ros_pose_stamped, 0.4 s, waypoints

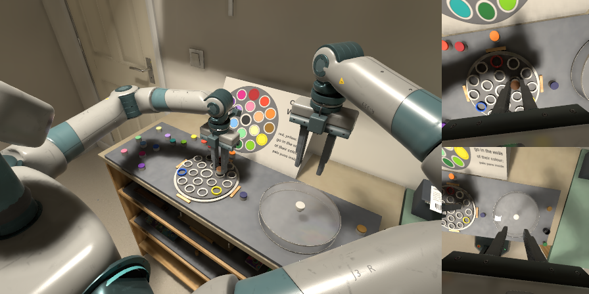R 560 -270 248, 0 0 -100, 0 -100 0, 44. L 580 26 68, 0 0 -100, 0 -100 0, 25. Base. Camera 54 -364 664, 64 47 -61, 58 -81 -1
right_pose: {position: {x: 0.5603, y: -0.2704, z: 0.2478}, orientation: {x: 1.000, y: 0.000, z: -0.001, w: 0.002}}
right_gripper: {position: 0.0440}
left_pose: {position: {x: 0.5799, y: 0.0264, z: 0.0685}, orientation: {x: -1.000, y: -0.001, z: 0.002, w: 0.001}}
left_gripper: {position: 0.0247}
base: {forward: 0.0000, left: 0.0000, turn_left: 0.000}

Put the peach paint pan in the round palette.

right_pose: {position: {x: 0.5602, y: -0.2706, z: 0.2477}, orientation: {x: 1.000, y: 0.000, z: -0.001, w: 0.002}}
left_pose: {position: {x: 0.5796, y: 0.0282, z: 0.0666}, orientation: {x: -1.000, y: -0.001, z: 0.002, w: 0.000}}
left_gripper: {position: 0.0000}
base: {forward: 0.0000, left: 0.0001, turn_left: 0.000}
